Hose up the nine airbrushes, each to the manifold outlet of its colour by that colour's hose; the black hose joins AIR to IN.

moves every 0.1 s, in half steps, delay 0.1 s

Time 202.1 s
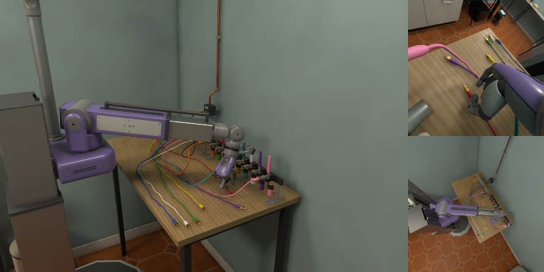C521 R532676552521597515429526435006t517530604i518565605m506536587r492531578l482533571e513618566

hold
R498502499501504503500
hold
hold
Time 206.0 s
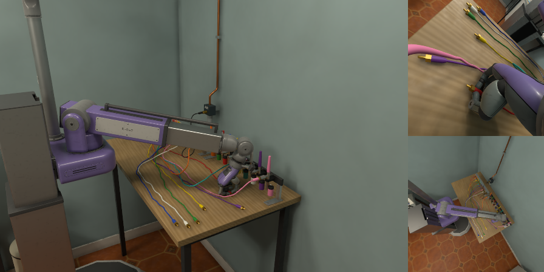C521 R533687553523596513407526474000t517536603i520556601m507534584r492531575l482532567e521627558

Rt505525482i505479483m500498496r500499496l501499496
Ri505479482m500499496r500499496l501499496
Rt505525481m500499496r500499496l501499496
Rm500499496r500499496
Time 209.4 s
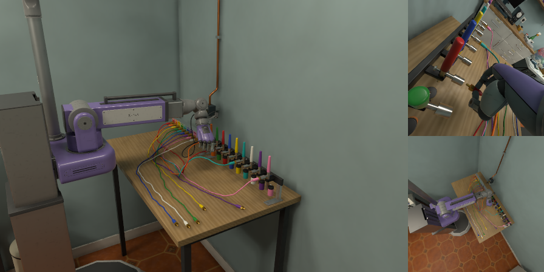C521 R508661607494599510535512407000t518538604i519557603m507532570r492529564l483531557e476607615

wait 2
R502500501500494500500
R504500501500490500500
R506500502
R507498503
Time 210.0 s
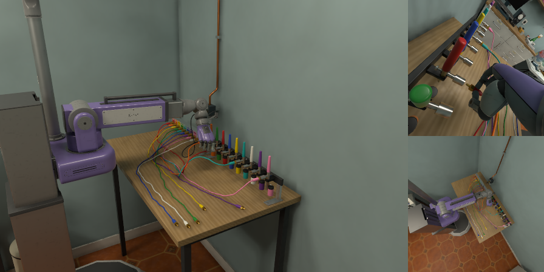C521 R509661607493599510538512408000t518538604i519557603m507532570r492529564l483531557e476607615

R507498503
R507498503
R507500503
R507500503
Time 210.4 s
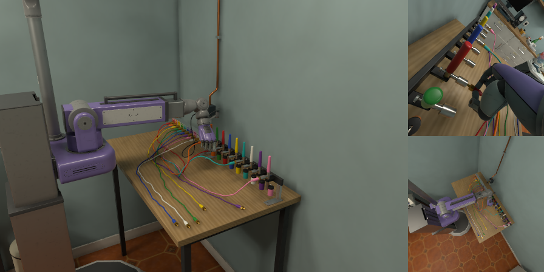C521 R510661608493599510539512409000t518538604i519557603m507532570r492529564l483531557e477607615

hold
hold
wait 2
R498500499
R493500497
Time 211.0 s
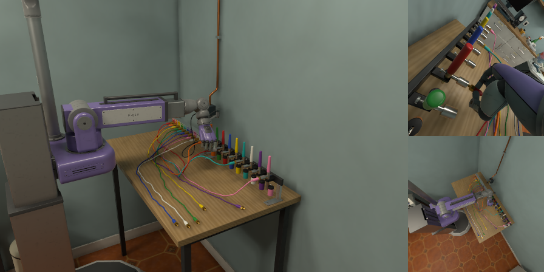C521 R511661608494599510539512409000t517538604i519557603m507532570r492529564l483531557e478607615

R490500494
R488498491
R492498493t503525480i506477480r499500498
hold
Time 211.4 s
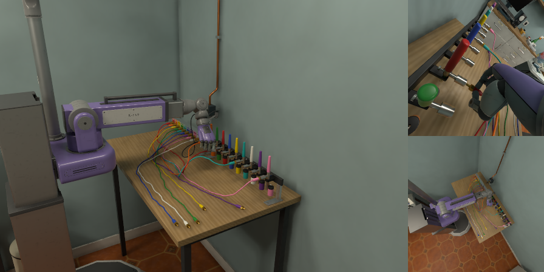C521 R509661607493599510539512409000t518538604i519556603m507532570r492529564l483531557e476607615

hold
hold
hold
hold
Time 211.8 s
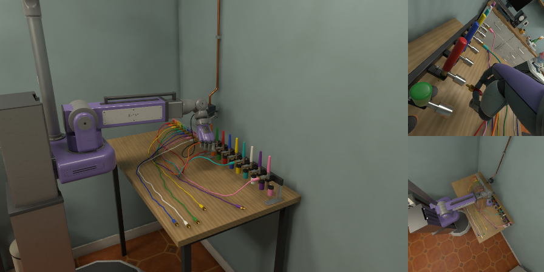C521 R509661607493599510539512409000t517538604i519557603m507532570r492529564l483531557e476607614

R500496500
R501496503
R505496504
R506498502
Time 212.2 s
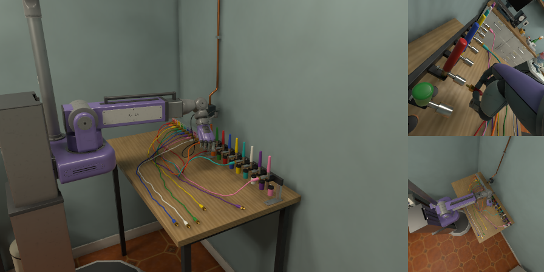C521 R509660607493599510539512409000t516538604i519557603m507532570r492529564l483531557e476606615

R507498503
R507498503
R507498503
R507500503
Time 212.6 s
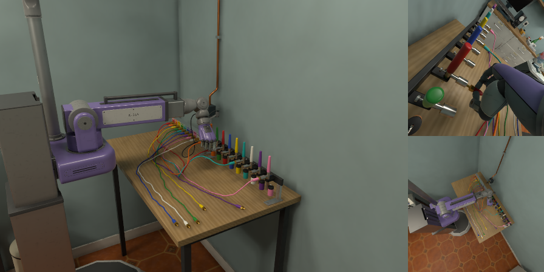C521 R511660608493599510539512409000t516538604i519557603m507532570r492529564l483531557e477606616

hold
hold
hold
hold
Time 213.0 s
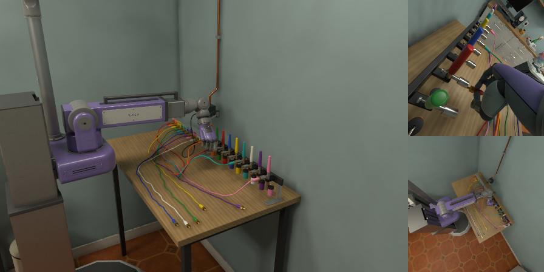C521 R511660608493599510539512409000t514538604i519557604m507532570r492529564l483531557e478606616

hold
R497498497
R491498495
R488498493
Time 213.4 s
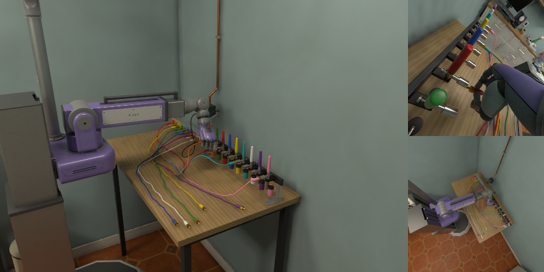C521 R511660608494599510539512409000t514538604i519557604m507532570r492529564l483531557e478606616

R488500493
R491500495
hold
R499498497
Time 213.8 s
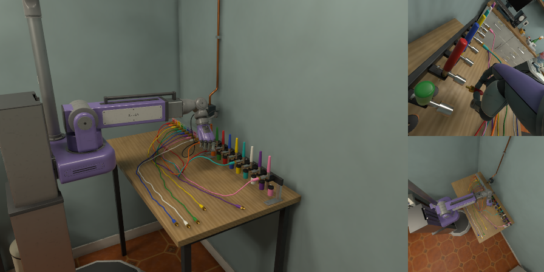C521 R509660607493599510539512409000t515538604i519557604m507532570r492529564l483531557e476606615

hold
Rt507525479i506477479
hold
hold
R503498499503504497500
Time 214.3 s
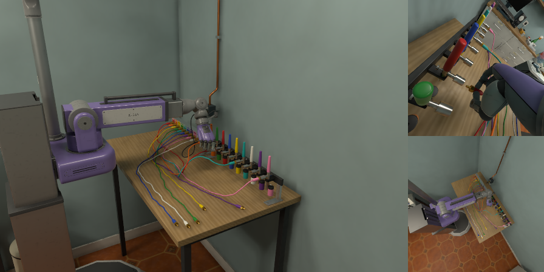C521 R509660607493599510539512409000t516538605i519557604m507532570r492529564l483531557e475606615

R503498499504508495500
R503496497505512493500
R504496500503510493500
R506498500501506496500
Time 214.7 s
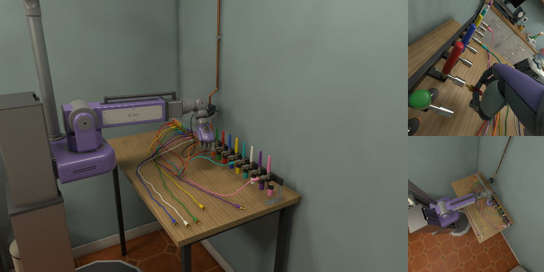C521 R509660607497599512535513407000t517538605i519556603m507532570r492529564l483531557e476606614

R507498503
R507498503
R507498503
R507500503
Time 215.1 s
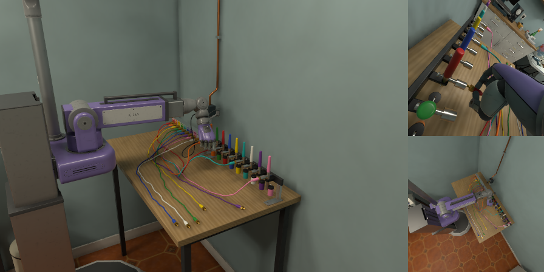C521 R511660608498599513533513406000t517538604i519556603m507532570r492529564l483531557e477606615

R509500504
hold
hold
R507500505
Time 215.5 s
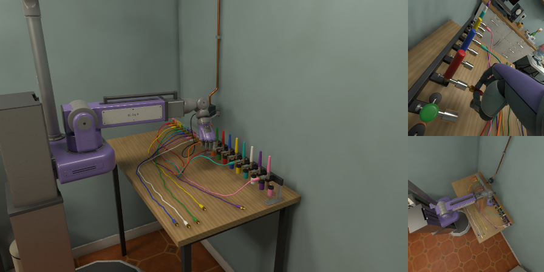C521 R511660608499599513533513406000t515538604i519557604m507532570r492529564l483531557e477606615

hold
hold
R500500500
R494500498
R491500495500500500500
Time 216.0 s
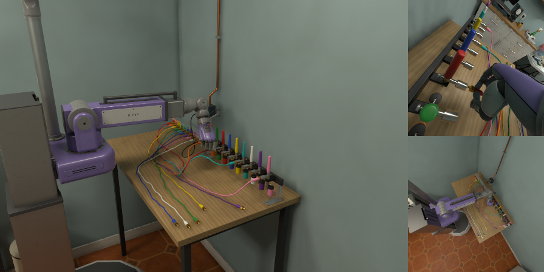C521 R511660608499599513533513406000t515538604i519557604m507532570r492529564l483531557e477606615

R490500494
R491498495
hold
hold
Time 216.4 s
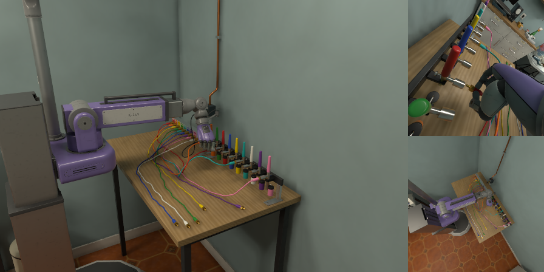C521 R510660607499599513533513406000t517538604i519556603m507532570r492529564l483531557e475606614

hold
R499500497
hold
R499502497500498500500
R500506500499492502500
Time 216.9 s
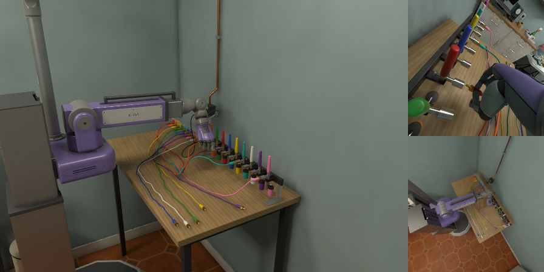C521 R510660607499599513533513406000t517538604i519556603m507532570r492529564l483531557e475606614

R502506501499490502500
R504502501
R506500502
R507498503
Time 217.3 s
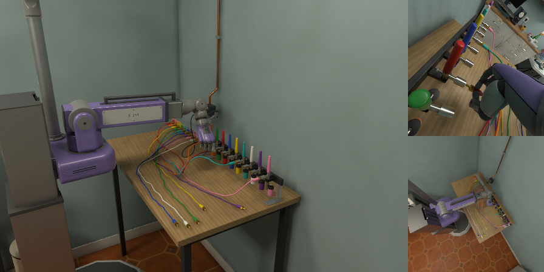C521 R510661607497599513537513408000t517538604i519556603m507532570r492529564l483531557e475607614

R507498503
R507498503
R507500503
hold
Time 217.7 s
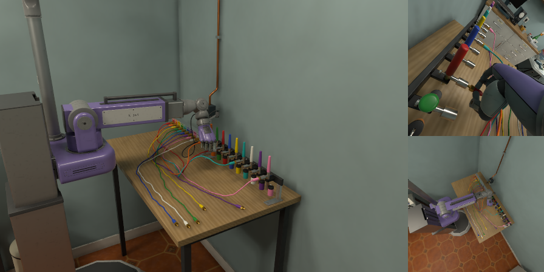C521 R511661608497599513537513408000t516538604i519556603m507532570r492529564l483531557e477607614

hold
hold
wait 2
R500500500
R493500497
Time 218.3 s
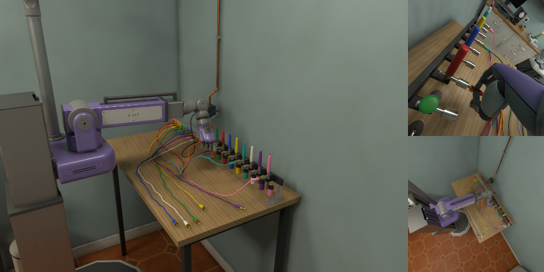C521 R511661608498599513537513408000t516538604i519557604m507532570r492529564l483531557e477607614

R490500494
R488498493
R491498495
hold
